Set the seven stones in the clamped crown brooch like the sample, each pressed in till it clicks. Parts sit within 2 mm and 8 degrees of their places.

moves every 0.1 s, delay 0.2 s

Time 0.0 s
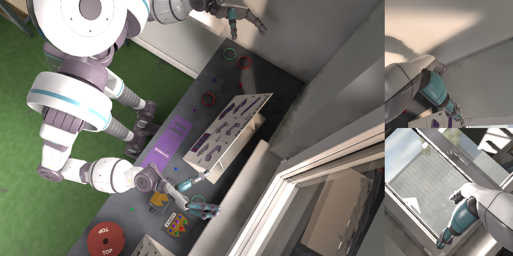C574 R520779274597501524523472407119t521486652i530630654m506630655e354820302 L559771436540501408411475461119t521513652i530370654m506370654e413818488

hold
R500495500e505502513 L500495500e500496502
R501485500500500499500e512502529 L500485500500500499500e501488506
R501474500499500498500e516497536 L500475500500500498500e502480507
R500471500e515491532 L501472500e503477506
R499474499e513488528 L500474500500500500500e502477504
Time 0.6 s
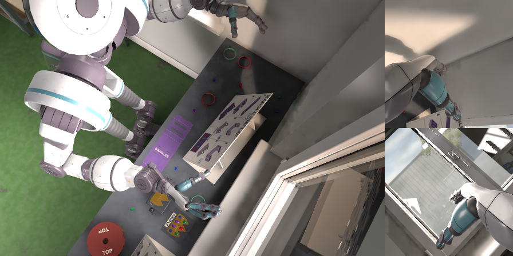C574 R520772274597499524523471407119t521486652i530630654m506630655e358820311 L559765436540500408411476461119t521513652i530370654m506370654e414814490

R499482500e510487525 L500481500e499479502
R499493500501500502500e506488523 L499493500500500502500e496483501
R499504500e503495519 L499503500e496491501
Re501500511 L500507501501500502500
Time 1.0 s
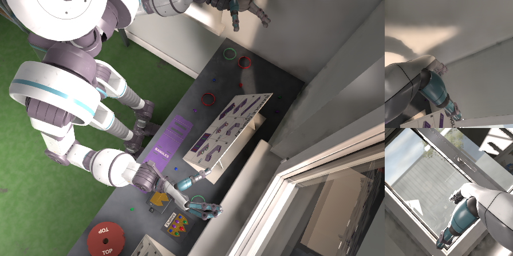C574 R520764274597499524523471407119t521486652i530630654m506630655e362817320 L559756435540499408411476461119t521513652i530370654m506370654e415807491

hold
hold
hold
hold
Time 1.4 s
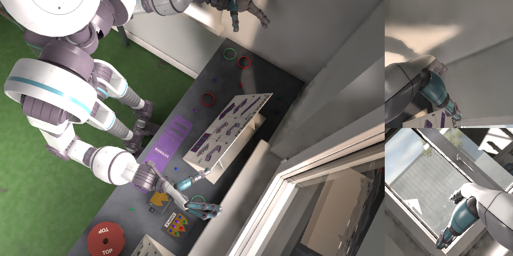C574 R520765274597500524523472407119t521486652i530630654m506630655e363815325 L559758436540501408411474461119t521513652i530370654m506370654e413804491

Ri498500500m500488500
Ri495500500m500458491
Ri493500499m501433464
Ri494500499m502441446
Rm501468455
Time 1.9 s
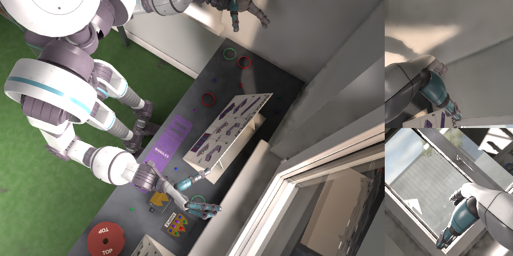C574 R520765274597500524523472407115t521486652i528629654m506613654e363815325 L559758436540501408411474461119t521513652i530370654m506370654e414804491

Rm500493476
Rm501498489
hold
hold
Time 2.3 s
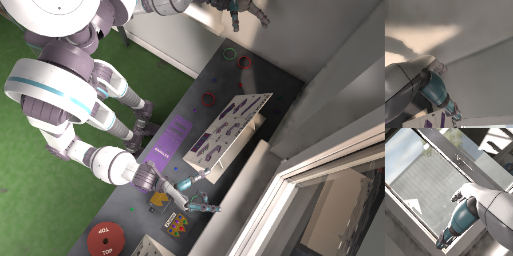C574 R520765274597500524523472407085t521486652i522629653m508555599e363815325 L559758436540501408411474461119t521513652i530370654m506370654e414804491

hold
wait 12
R499503498500500501500t500501500i500492502 L496499501499500499500
R498507495500500503500t500505501i500488502 L492498503498501498500
R497508493t500508501i500486501 L485496504496502497500
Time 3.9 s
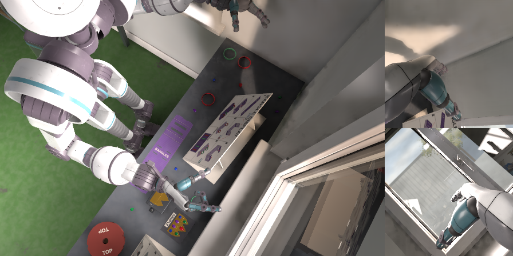C574 R520765274597500524523472407085t521486652i522629653m508554593e363815325 L559758436540501408411475461119t521513652i530370654m506370654e414804491

R497507492500499502500t500510501i500488500 L479494505495503496500
R498507491501498502500t500510500i500490500 L474493507493504495500
R499507490501498503500t499510500i499490499 L470492508492505494500
R500508490t500510500i500489493 L468491509492505494500
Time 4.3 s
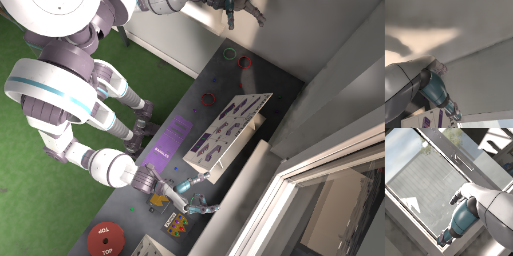C574 R519769271597504525525473407067t522496653i522612654m508554593e359814319 L552755437537494407409477465119t521514652i530370654m506370654e403801493

R500508491500499502500t500511500i501489487 L467490509491506494500
R499508492500498503500t501510497i503491484 L468491509491506494500
R499507491500497503500t501511491i503492488 L469491508491506494500
R499508490500497502500t502511484i502491494 L472492507492505495500
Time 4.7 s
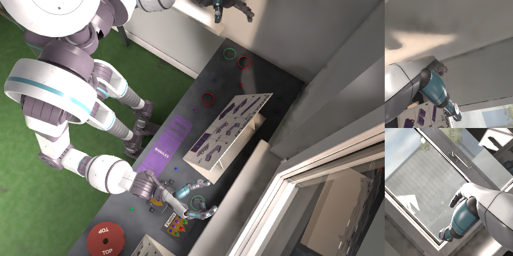C574 R519772267596507528528474408046t522509653i523596644m508554593e357812312 L538751441529480406405481475119t521514652i530370654m506370654e389799489

R499508491500498502500t501509483i501490498 L476493506493505495500
R499508492500498503500t501508488i501494499 L483495505494504497500e491504483
R499508493500497503500t501509495i501495500 L490497504496503498500e493499496
R498508493500497503500t500510499i500497500 L495499502498502499500e496498501
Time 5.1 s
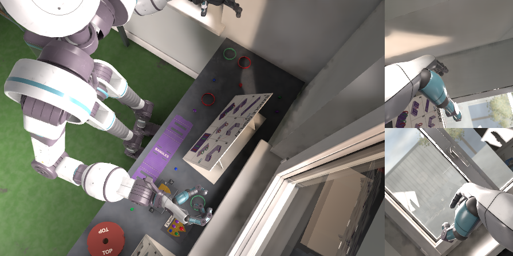C574 R518775264595510531532476409028t524522638i525587636m508554593e354809304 L528747443522470407403485482119t521514652i530370654m506370654e383801480

R497508493500497503500i500497500
R497508494501497503500t500502500
R497508494500497503500t500501500
R496508495500498503500t500502500
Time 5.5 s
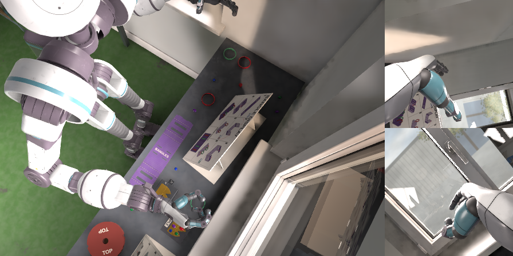C574 R517779261592514536538477410014t524533633i526581635m508554593e349803292 L525746445519466408402486485119t521514652i530370654m506370654e381801479

R496507496500498503500t500500499i500498499
R495507496500497503500t501503498i501495498m500500497
R495507496500497503500t501500500i500500501m500501500
R494508496500498504500t500502500i500499500m500500499
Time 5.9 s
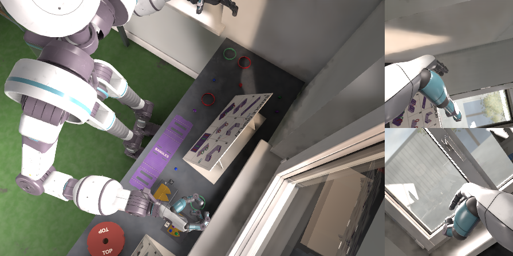C574 R515783259590518539542479412013t524534633i526580635m508554593e345798285 L525746445519466408402486485119t521514652i530370654m506370654e382801479

R493508496499498504500t499500501i499503501m500500501
R493507497499498503500m500500501 L500500500
R493507497500498503500
R492508496500498504500
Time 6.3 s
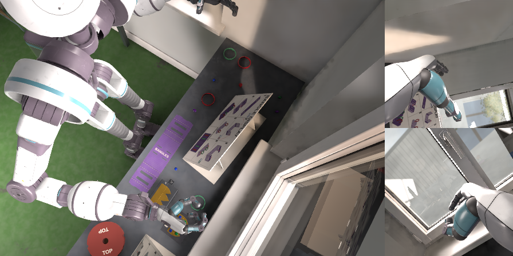C574 R512786257588523542546481413011t524536633i526580635m508554592e341792278 L525746444519466408402486485119t521514652i530370654m506370654e382801479

R492507496499498504500
R492507497499499504500
R492506497499499503500
R491506497500499503500
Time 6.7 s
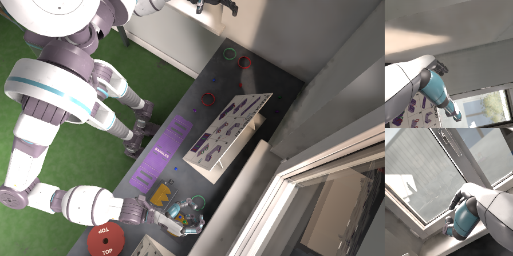C574 R509789256586527544549483415012t524535633i526581635m508554593e337786273 L525746444519466408402486485119t521514652i530370654m506370654e382801479

R491507497500499503500
R491506497499499503500
R491506497499500504500
R491506497499500504500
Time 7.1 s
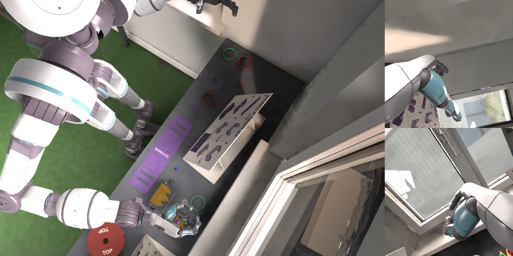C574 R506792255584531545551484415012t524535633i526581635m508554593e334782271 L525746444519466408402486485119t521514652i530370654m506370654e382801479

R490507497499500504500
R489508496499501505500e490487495
R487510495499501505500e489488497
R485511494498502506500e489490501
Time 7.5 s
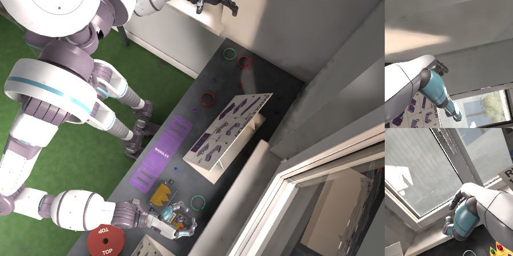C574 R501795254582536544552486416012t524535633i526581635m508554593e331777269 L525746444519466408402486485119t521514652i530370654m506370654e382801479

R484513494498503507500e489493505
R486511495498503507500e490496507
R487513496499503507500
R491509497499503506500
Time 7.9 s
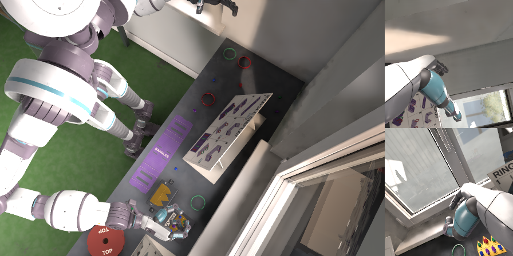C574 R495799251580544541550488414012t524535633i526581635m508554593e326773269 L525746444519466408402487485119t521514652i530370654m506370654e382801479

R493508498498503505500
R495507498499503504500
R496506499499502503500
R497506500499502503500
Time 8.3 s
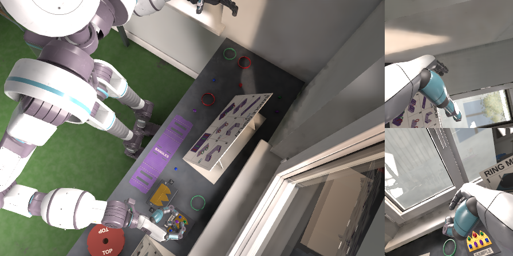C574 R490805249577552536547491412012t524535633i526581635m508554593e323774274 L525746444519466408402486485119t521514652i530370654m506370654e382801479

R497506500499502504500
R497506500500503504500
R498505501499503503500
R498506502499502503500
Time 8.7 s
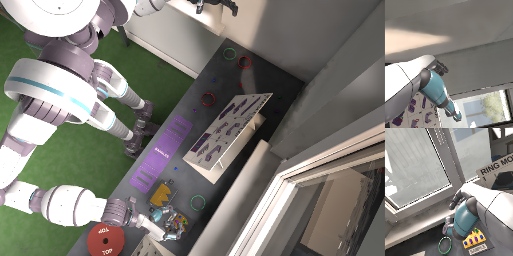C574 R489807249576556533545492411012t524535633i526581635m508554593e323776276 L525746444519466408402486485119t521514652i530370654m506370654e382801479

R498506502499502503500
R499506502500502503500
R499506502500502504500
R500506503499502504500
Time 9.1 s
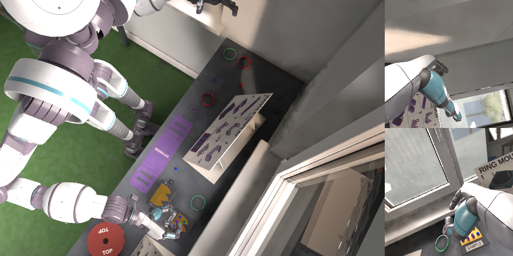C574 R488810249574560530542493409012t524535633i526581635m508554593e324779280 L525746444519466408402486485119t521514652i530370654m506370654e382801479

R500506504499503503500
R500506504499503503500
R500506504500502504500
R500506505500502504500
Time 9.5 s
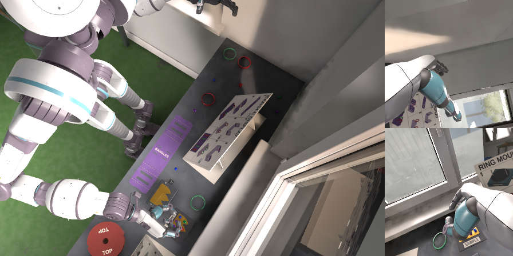C574 R488813251573563527539495408012t524535633i526581635m508554593e325783284 L525746444519466408402486485119t521514652i530370654m506370654e382801479

R501506505500502503500
R501503503499501502500
hold
R499500500
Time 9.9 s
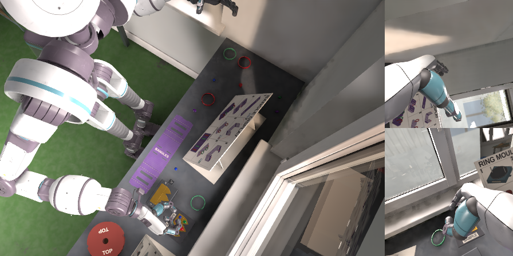C574 R488815253570567525536496407012t524535633i526581635m508554593e327786286 L525746444519466408402486485119t521514652i530370654m506370654e382801479

hold
hold
hold
R501503502500501502500
